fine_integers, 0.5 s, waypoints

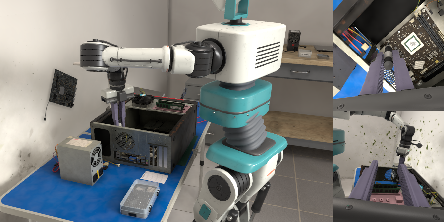R 448 -223 353, -23 97 1, 97 23 0, 42. L 442 244 162, -1 0 -100, -17 -99 1, 17. Base. Camera -555 1032 739, 63 -68 -38, -73 -68 1
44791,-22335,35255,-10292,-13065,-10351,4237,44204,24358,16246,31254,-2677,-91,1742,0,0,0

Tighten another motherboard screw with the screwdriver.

44765,-22311,35291,-10338,-13121,-10357,4237,44234,24329,15585,31267,-2580,-87,22,-10,-1,2
